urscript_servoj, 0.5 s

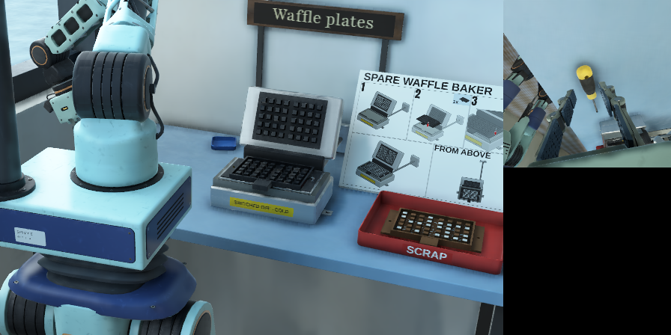R joints -12 66 43 83 -60 77 -14, 468 242 73, -1 -43 -90, 100 -1 0, 48. Torso joints 426. Base. Camera -936 -456 713, 90 22 -39, 25 -97 4
servoj([-0.2142, 1.1531, 0.7585, 1.4565, -1.0464, 1.3380, -0.2466])
rq_move(166)
set_torso([0.426])
set_base([0.000, 0.000, 0.0000])

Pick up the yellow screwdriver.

servoj([-0.2045, 1.2119, 0.7128, 1.4535, -1.0760, 1.2721, -0.2412])
